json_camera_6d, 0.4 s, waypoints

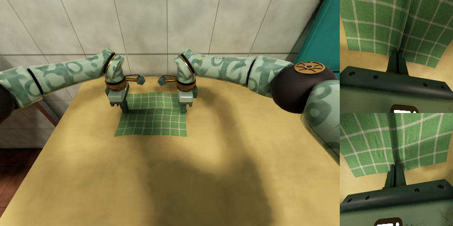R 54 -14 625, 0 67 75, -1 -75 67, 2. L -185 -15 627, 1 67 75, 0 75 -67, 2. Base. Head 0 48. Camera 1254, 0 -67 -74
{"right": {"position": [0.054, -0.014, 0.625], "rotation": [-1.000, 0.009, -0.011, -0.014, -0.745, 0.666], "gripper": 0.002}, "left": {"position": [-0.185, -0.015, 0.627], "rotation": [1.000, -0.007, -0.002, 0.004, 0.745, -0.667], "gripper": 0.002}, "base": [0.000, 0.000, 0.000], "head": [0.001, 0.838]}

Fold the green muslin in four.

{"right": {"position": [0.054, -0.032, 0.604], "rotation": [-1.000, 0.007, -0.013, -0.014, -0.743, 0.669], "gripper": 0.002}, "left": {"position": [-0.185, -0.034, 0.605], "rotation": [1.000, -0.008, -0.003, 0.004, 0.744, -0.668], "gripper": 0.002}, "base": [0.000, 0.000, 0.000], "head": [0.001, 0.838]}
